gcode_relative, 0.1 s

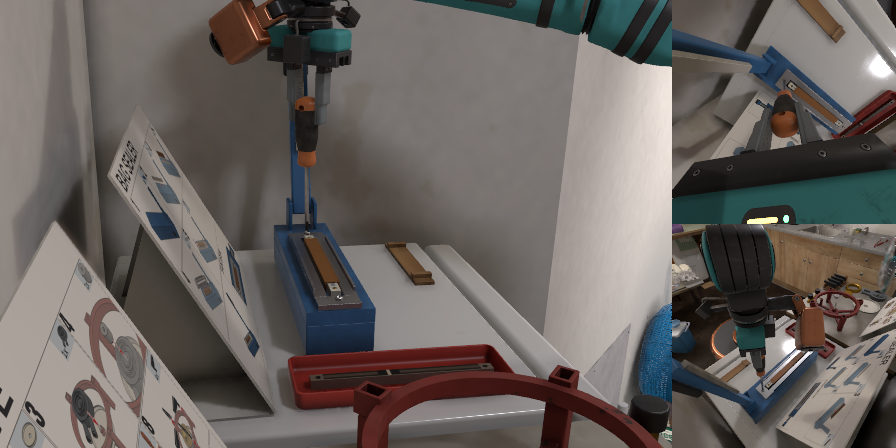R 650 -432 255, 0 -4 -100, -67 74 -3, 31. Camera 975 570 429, -33 -89 -31, -94 34 2

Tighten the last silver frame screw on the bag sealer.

G91 G1 X-0.4 Y1.1 Z-0.6 A0.2 B0.4 C12.1 S21.6
